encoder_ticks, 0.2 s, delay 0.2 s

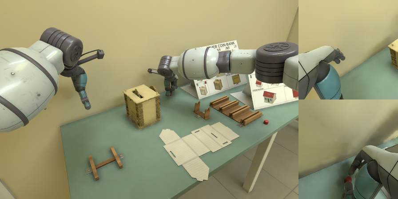R joints 126 19 -104 56 60 -79 94, 1025 -179 11, 0 0 -100, 64 -77 0, 10, tips 24 36 133, 26 80 135, 9 55 93. L joints 117 54 -65 99 60 -83 46, 851 308 203, -1 0 -100, -100 -10 1, 119, tips 20 32 141, 30 -148 142, 6 -148 143. Torso joints 279. Base. Camera 209 265 517, 81 -30 -51, -37 -93 -6
3481,2261,869,2682,2730,1153,3119,10,24,36,133,26,80,135,9,55,93,3378,2664,1307,3176,2734,1108,2574,119,20,32,141,30,-148,142,6,-148,143,279,0,0,2048

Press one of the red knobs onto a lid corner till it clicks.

3481,2261,869,2682,2730,1153,3119,2,24,41,133,26,73,135,9,55,93,3378,2664,1307,3176,2734,1108,2574,119,21,32,141,30,-147,141,6,-148,143,279,0,0,2048
